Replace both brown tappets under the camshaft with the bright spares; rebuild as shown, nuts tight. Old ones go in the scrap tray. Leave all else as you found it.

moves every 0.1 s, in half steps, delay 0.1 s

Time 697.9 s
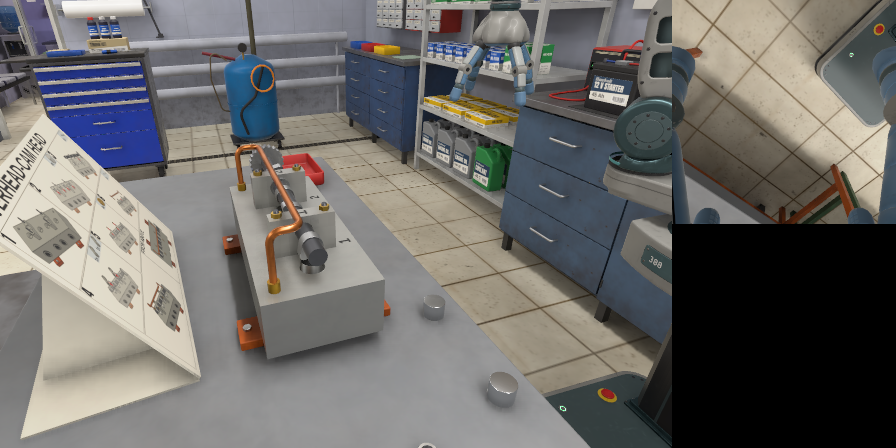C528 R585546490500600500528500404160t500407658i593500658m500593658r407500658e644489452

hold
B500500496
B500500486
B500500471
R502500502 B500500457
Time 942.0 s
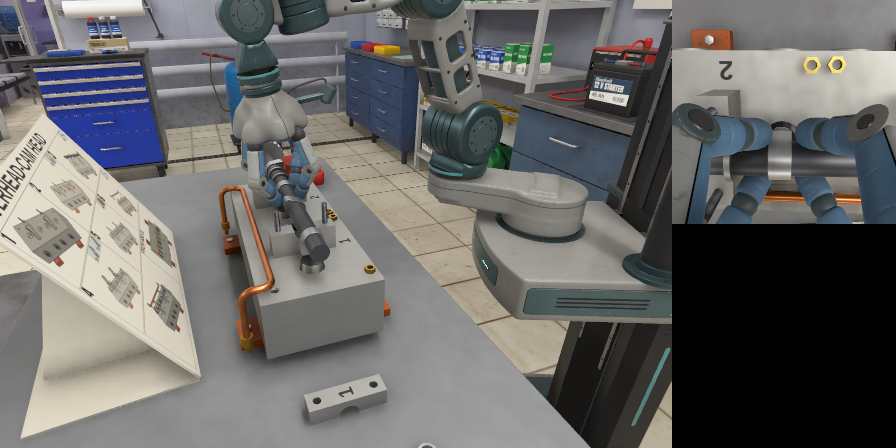C528 R477567408512599508456513411032t500475656i525500656m500526656r474500657e534495434

R504504500
R506504500
R506504500
R506504500504500500500
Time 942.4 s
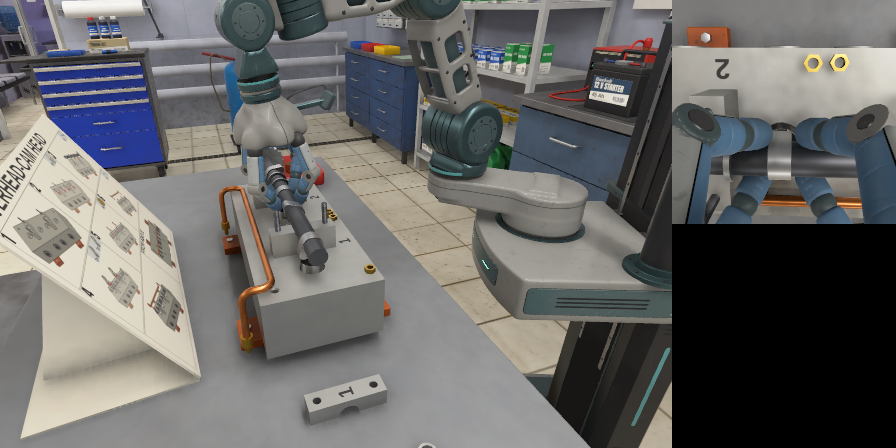C528 R477569408512599508456512411032t500475656i525500656m500526656r474500657e534495435

R502488500502500500500
R504488500
R504488500502500502500
hold
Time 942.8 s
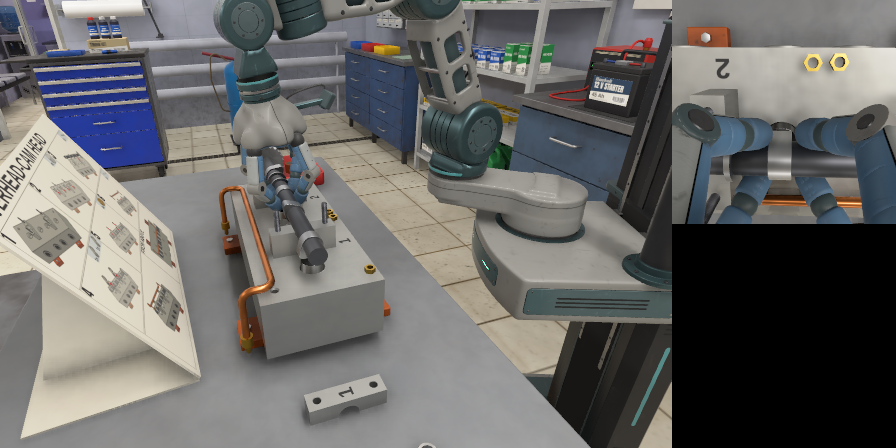C528 R477569408512599508456512411032t500475656i525500656m500526656r474500657e534495435

hold
hold
R506494500
R506506500502500500500t500524487i463500476m500465478r537500476
Rt500509496i486500494m500487494r514500494
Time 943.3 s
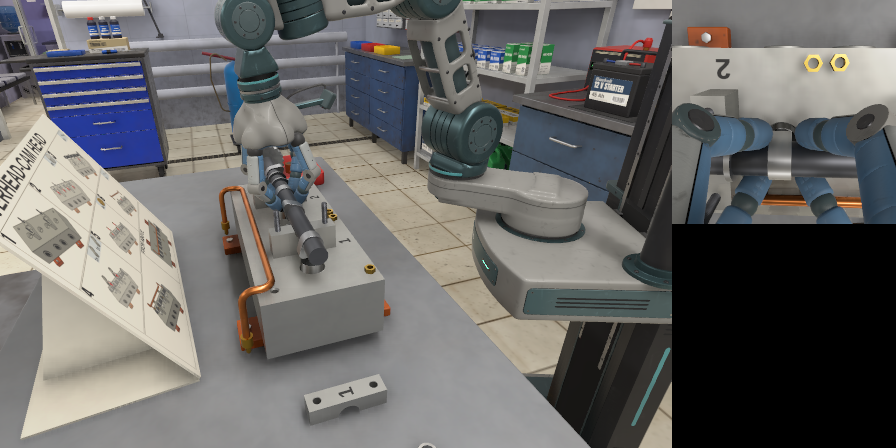C528 R477569408512599508456512411032t500475656i525500656m500526656r474500657e534495435

Rt500499500i501500500m500501500r499500500
Rt500497500i503500500m500503500r497500500
Rt500495500i505500500m500504500r496500500
Rt500493500i508500500m500505500r495500499
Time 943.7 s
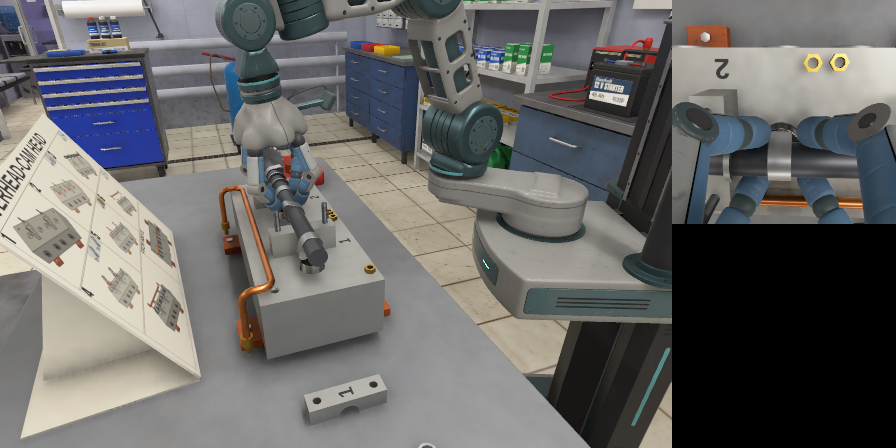C528 R477569408511599508456512411037t500473656i527500657m500529657r471500658e534495435

Rt500494501m500506500r495500499
Ri504500501m500506501r496500500
Rm500503501r497500500
Rm500499501r500500501
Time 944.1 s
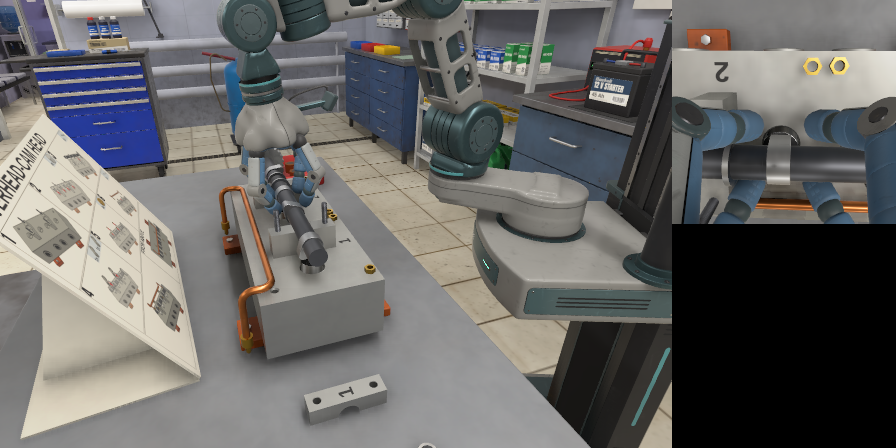C528 R478570408512599509456513411050t500466657i534500657m500535657r465500657e534495434

R502498500
R500486500m500498500
R500474500498500500500r501500500
R502460502494500506500
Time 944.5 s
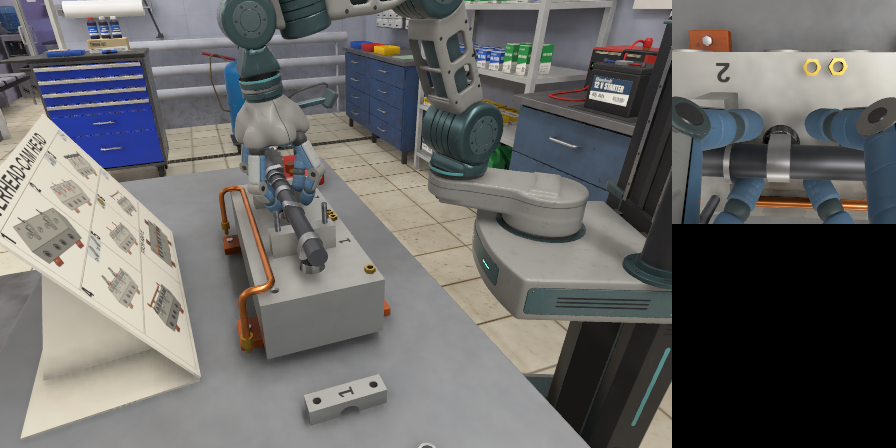C528 R478568408512599509456513411051t500466657i534500658m500535658r464500658e534495434

R504450502491500515500
R502450502489500517500
R500460502489500515500
R500478502
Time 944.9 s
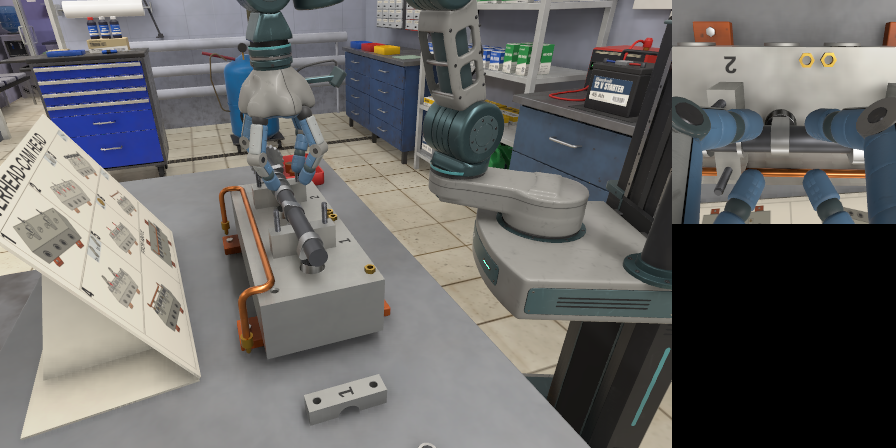C528 R478558408502600502455503411050t500466657i534500658m500535658r465500658e540492439

hold
hold
hold
R500498500
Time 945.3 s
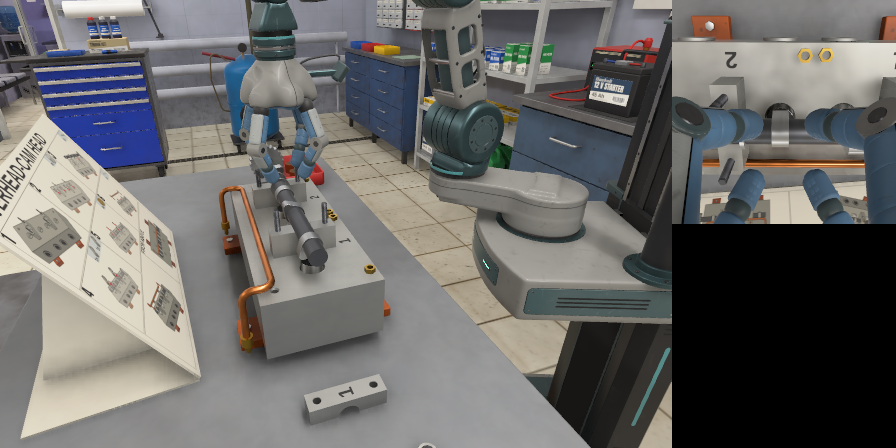C528 R478557408500600500455500411050t500466657i534500658m500535658r465500658e542491441

R505498482t500497501i503500500m500503500r498500500
R513500453
R521498423r498500500
R528498400t500499500m500501500
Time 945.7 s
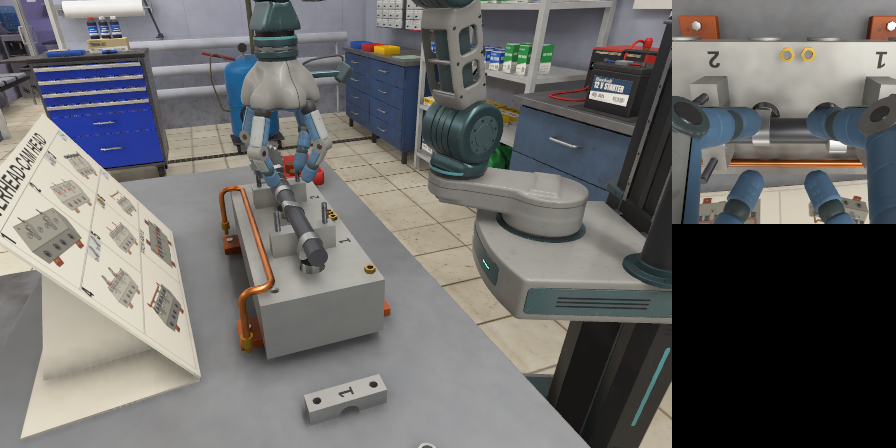C528 R480556402500600500455500411055t500463658i537500658m500537658r463500658e542491439

R531498388
R533498384
R533496384
R535498384
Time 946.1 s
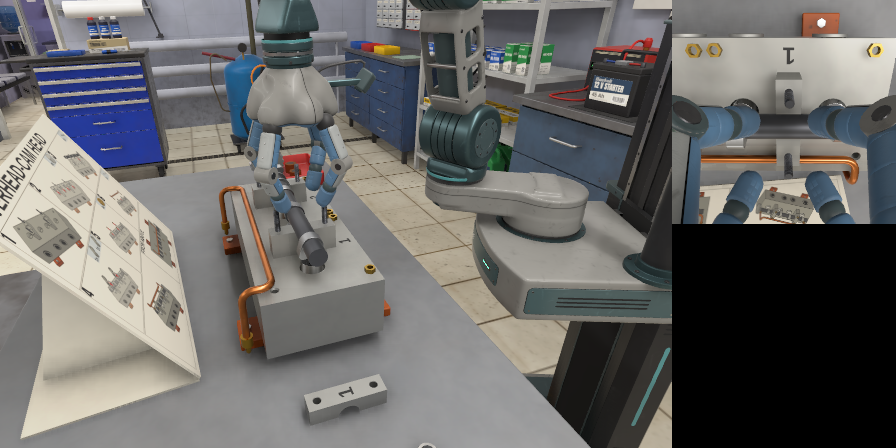C528 R486556378500600501455501411056t500463658i537500658m500538658r463500658e540492428

R533496384
R533498384
R533500386
R533504388
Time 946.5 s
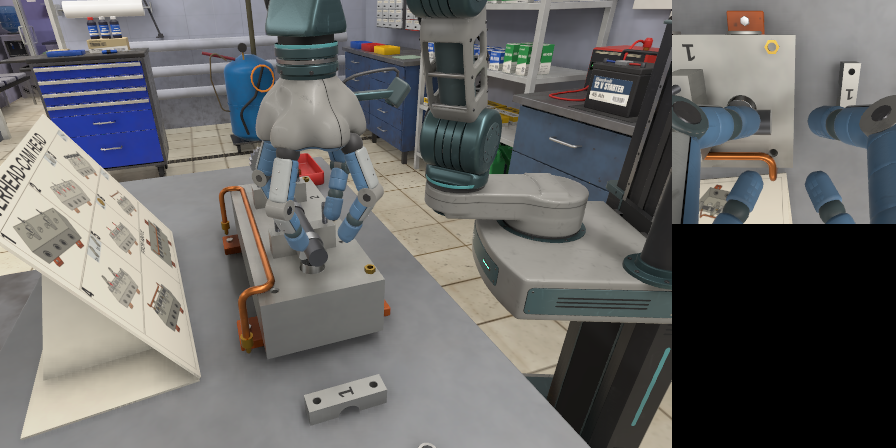C528 R494555354500600501455501411056t500463658i537500658m500538658r463500658e538494413

R528526400
R522562425e491524450
R511590455
R505600484
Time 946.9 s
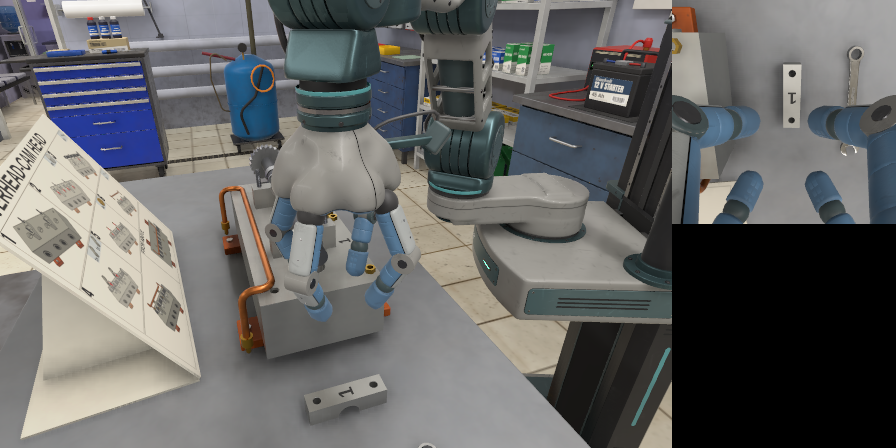C528 R499564335500600501455501411056t500463658i537500658m500538658r463500658e536498397

R502592498
R500572504
R498544504
R498518502
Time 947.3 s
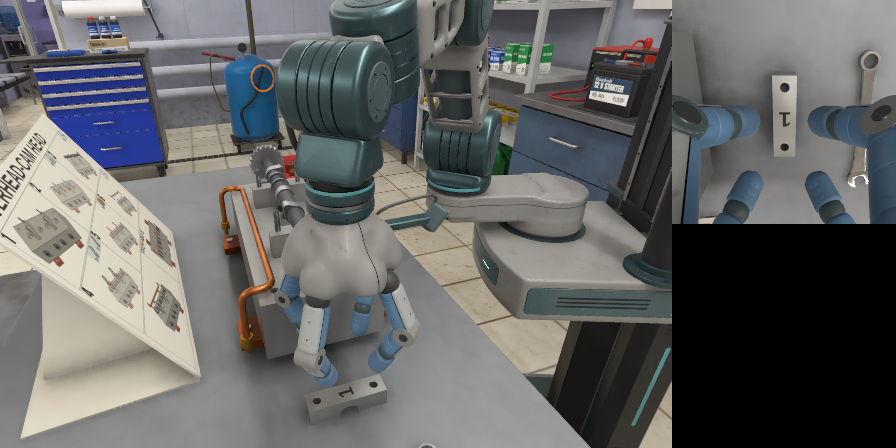C528 R500582334500600501455501411056t500463658i537500658m500538658r463500658e534501395

hold
hold
R500522500
R502544500
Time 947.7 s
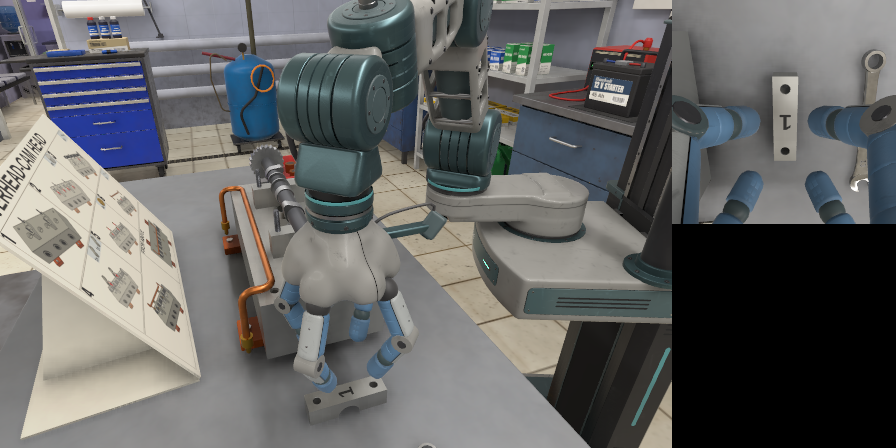C528 R499583334500600500455500411056t500463658i537500658m500538658r463500658e534502395

R502556500500502500500
R500554500
R500546502
R500532500
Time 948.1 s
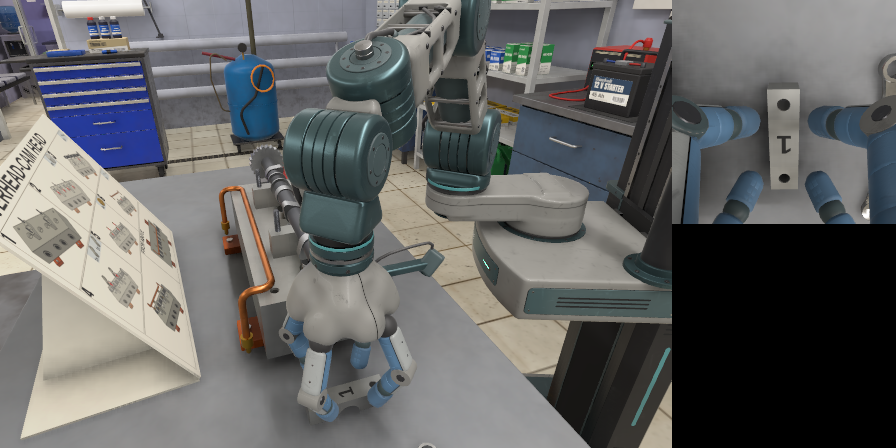C528 R500595333500600501454501411056t500463658i537500658m500538658r463500658e533504393

R500518500
R500506500
hold
Rt500506500i494500500m500495500r506500500
hold
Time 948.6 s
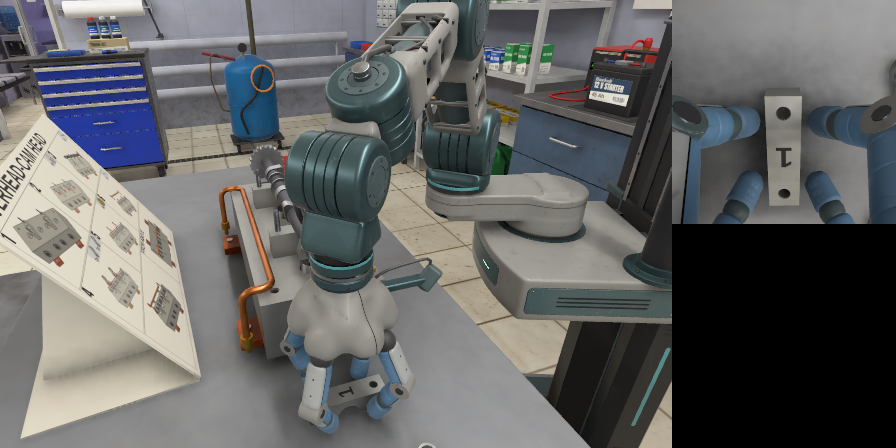C528 R500598333500600500454500411056t500463658i537500658m500538658r463500658e532505392

Rt500506500m500495500r506500500
Rt500506500i494500500m500495500r506500500
Rt500506500i494500500m500495500r506500500
Rt500506500i494500500m500495500r506500500
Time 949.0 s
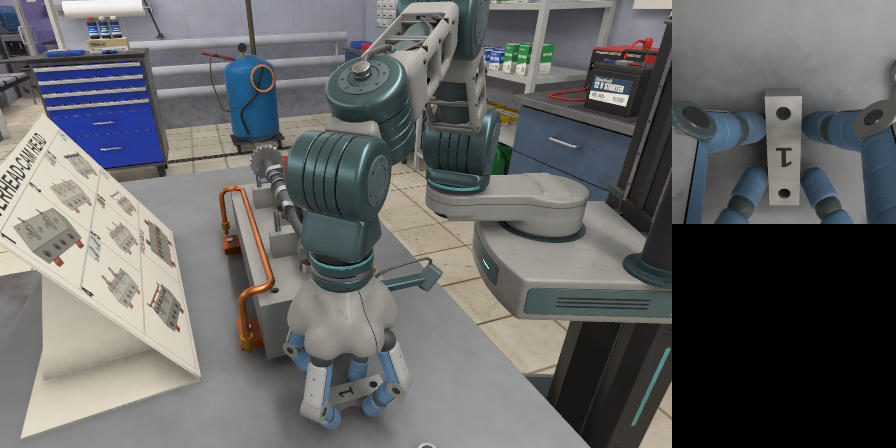C528 R500598333500600500454500411044t500469658i532500658m500533658r469500658e532505392

Rt500500499i499500500m500494500r503500500
Rt500513494i480500491m500481492r519500491
Rt500526486i462500477m500464478r537500477
Rt500534479i451500463m500453464r548500463
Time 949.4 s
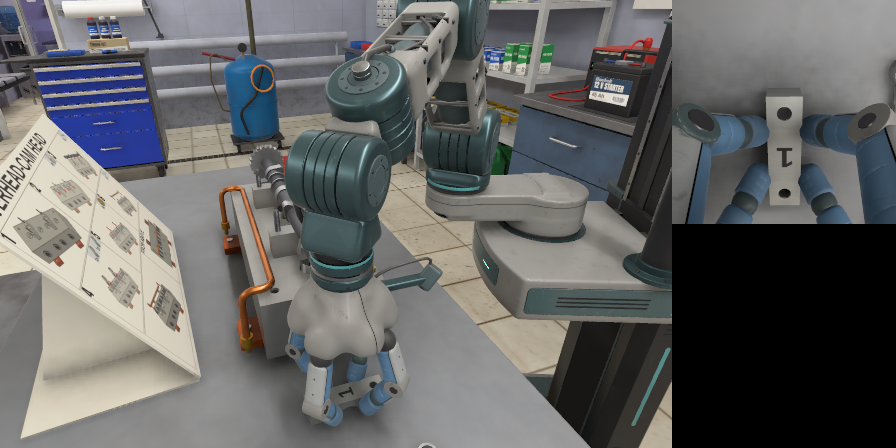C528 R500598333500600500454500411034t500474657i527500658m500527658r474500657e532505392

Rr546500465
Ri454500465m500455467
Rt500531481m500455466
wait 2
R500474500
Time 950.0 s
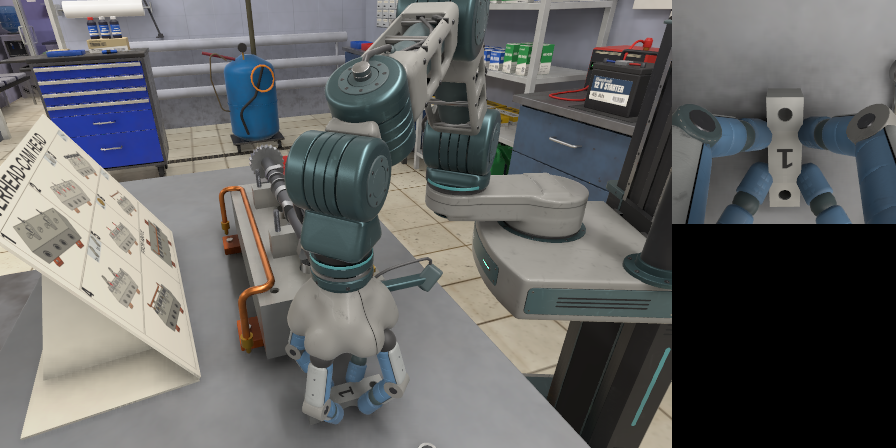C528 R500598333500600500454500411031t500476656i526500657m500526657r476500657e532505392

R500444500
R500414500
R500396500
R500384500
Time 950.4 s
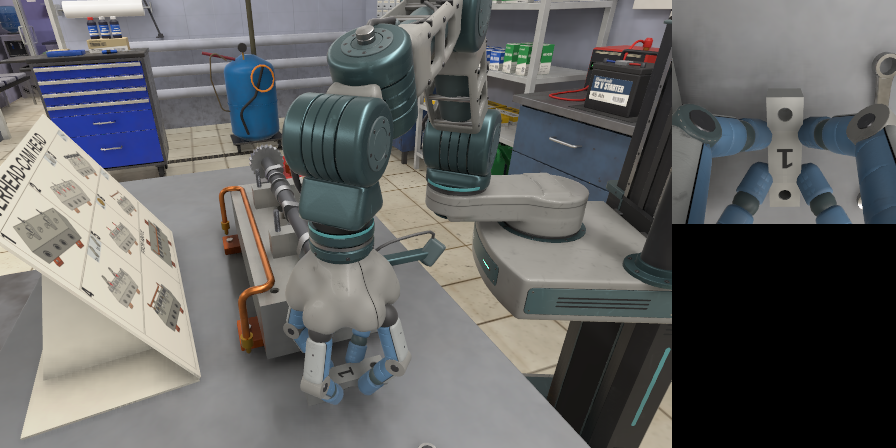C528 R500587333500600500454500411031t500476656i526500657m500526657r476500657e534502394

R500380502
R500386506
R497400512500500500500e502494508
R488428539e498492526
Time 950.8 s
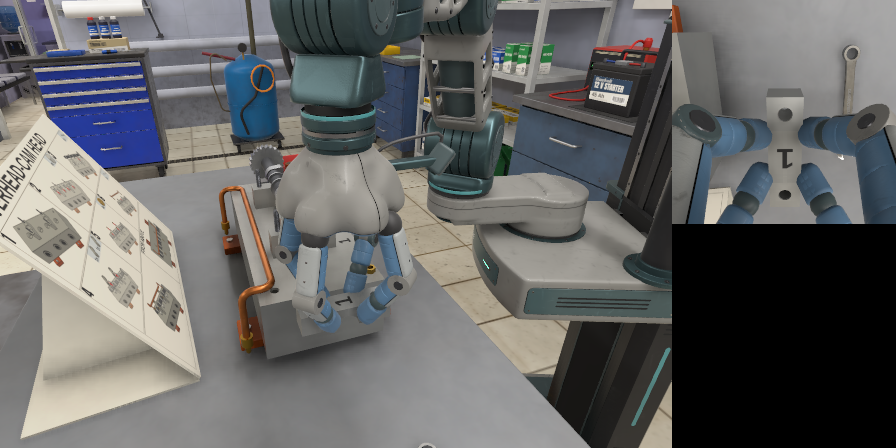C528 R500563334500600500454500411031t500476656i526500657m500526657r476500657e536498396

R480458569e503482548
R472480596e506478568
R468492608e509482580
R465498616e509486582
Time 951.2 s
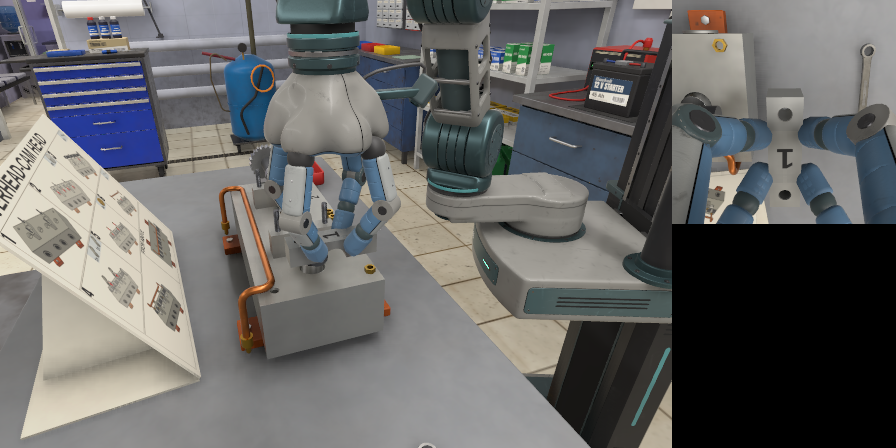C528 R496552347500600499454499411031t500476656i526500657m500526657r476500656e537495406

R467498614
R472498598t500530482
R477498580
R483500557
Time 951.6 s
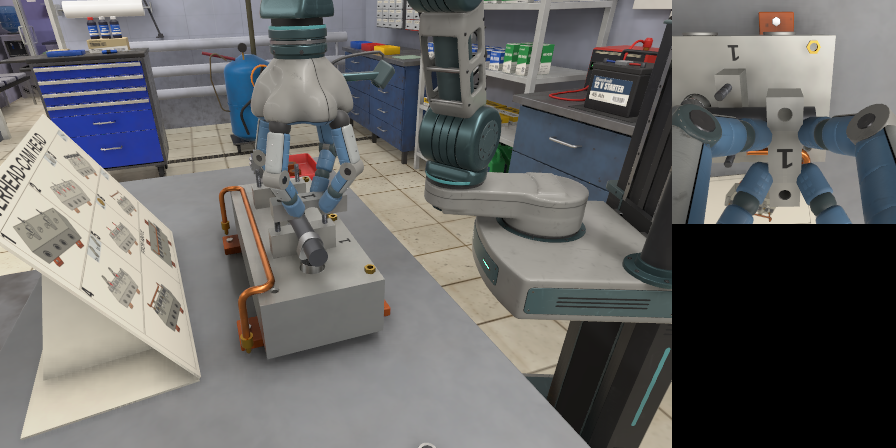C528 R489552370500600499454499411031t500476656i526500657m500526657r476500656e539492422

R488500539
R491508525
R495514518
R499512510
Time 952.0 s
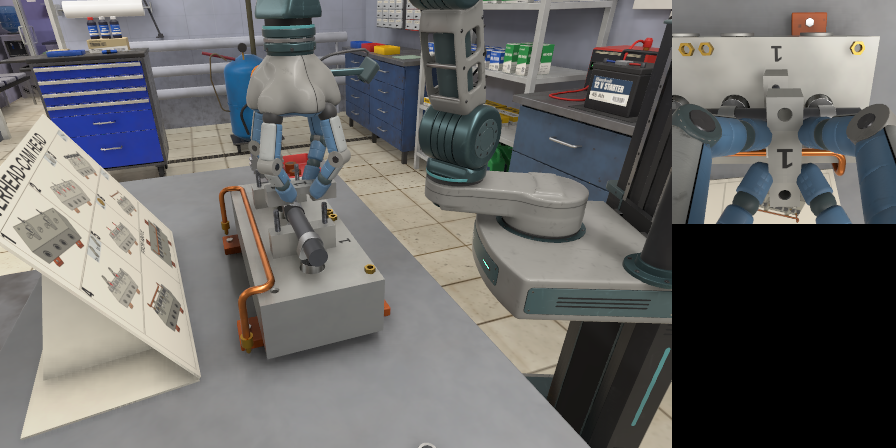C528 R486552379500600499454499411031t500476656i526500657m500526657r476500656e540492427

hold
hold
hold
hold
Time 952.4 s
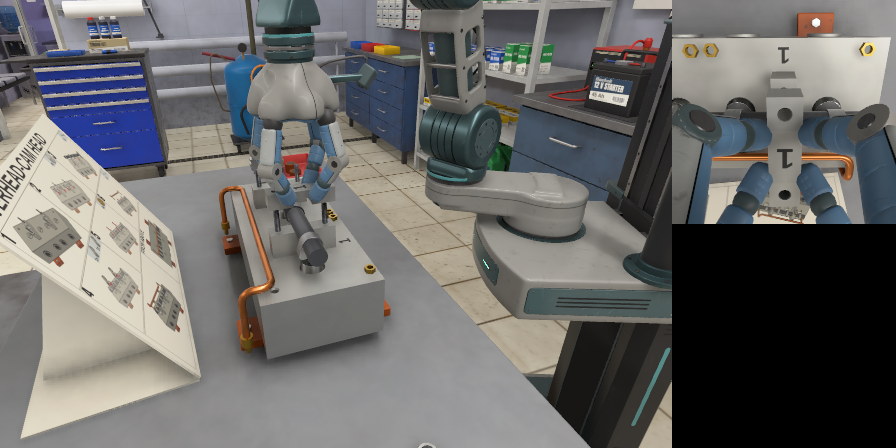C528 R486555380500600500454500411031t500476656i526500657m500526657r476500656e540492428

R498500500
R498504500
R498506500t500530483i453499464m501455465r545499466
R500508500
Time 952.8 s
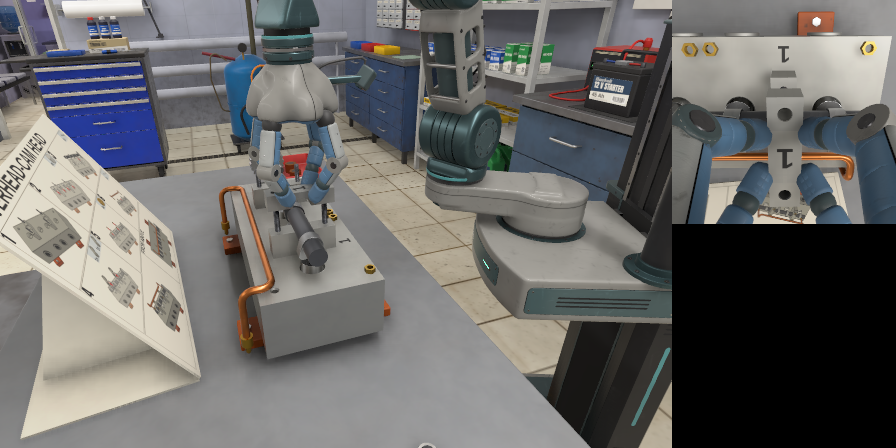C528 R486555380500600500454500411031t500476656i526500657m500526657r476500656e540492428

R500508500
R500510502
R500510502
R500510500
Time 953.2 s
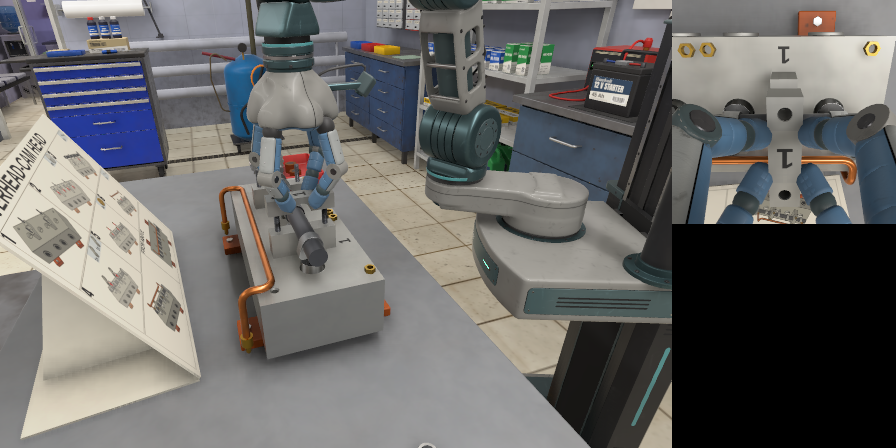C528 R486557381500600500454500411031t500476656i526500657m500526657r476500657e540492428

R500510500
R500510500
R500510500
R500510500
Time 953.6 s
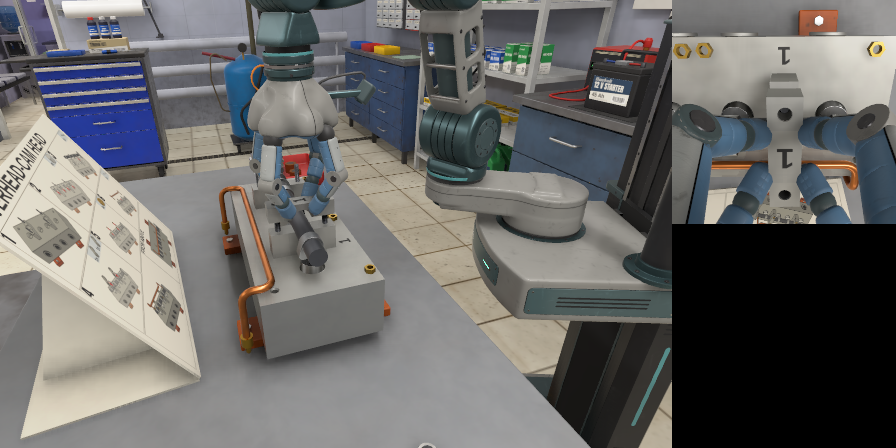C528 R485559381500600500454500411031t500476656i526500657m500526657r476500657e540492428

R500510500
R500508500
R500508500
R500510500
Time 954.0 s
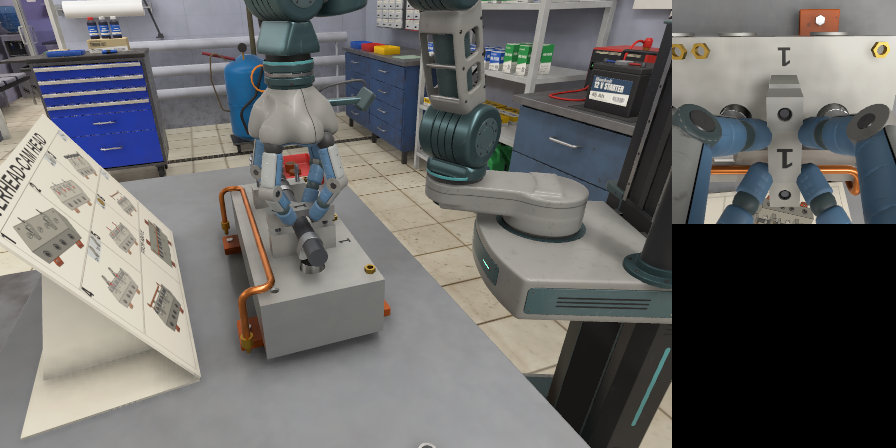C528 R485562381500600500454500411031t500476656i526500657m500526657r476500657e540492428

R500510500
R500510500t500529483i453499464m501455465r545499466
R500508500i453499464m501455465r545499466
Ri453499464m501455465r545499466
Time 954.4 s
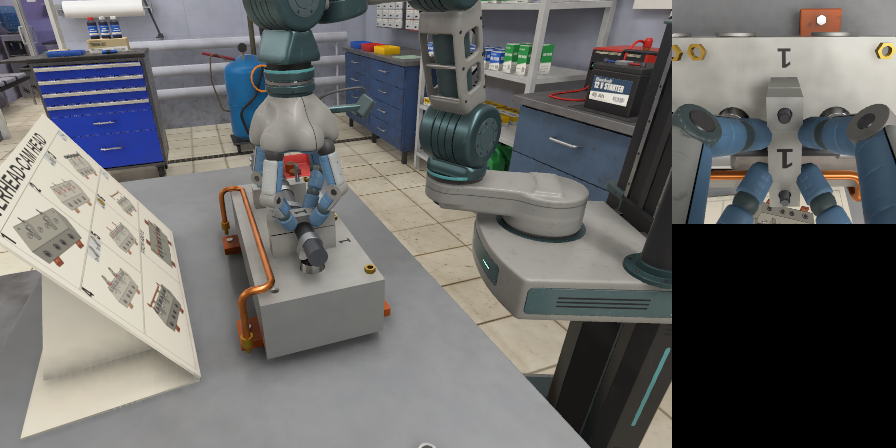C528 R485564381500600500454500411031t500476656i526500657m500526657r476500657e539492428

Ri453499464m501455465r545499466
Ri453499464m501455465r545499466
Ri453499464m501455465r545499466
Rt500523488i462499475m501463476r536499476
Rt500508497i486500494m500486494r514500494
Rt500499500i501500500m500501500r499500500
R500502500t500497500i503500500m500503500r497500500
Rt500496500i504500500m500504500r496500500
Rt500492500i507500500m500507500r491500500
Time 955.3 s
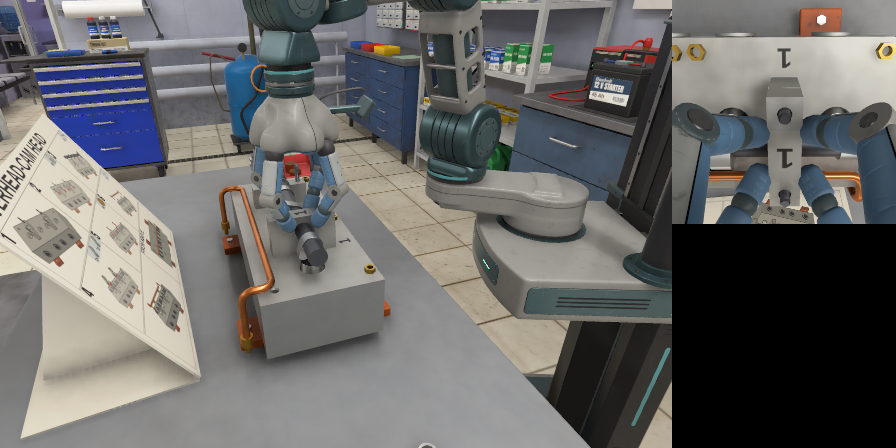C528 R485564381500600500454500411036t500473656i529500657m500529657r473500657e539492428

Rt500491501i508500500m500508500r491500500
Rt500494501i505500500m500505500
Rt500498501i502500500m500502500r498500500
hold
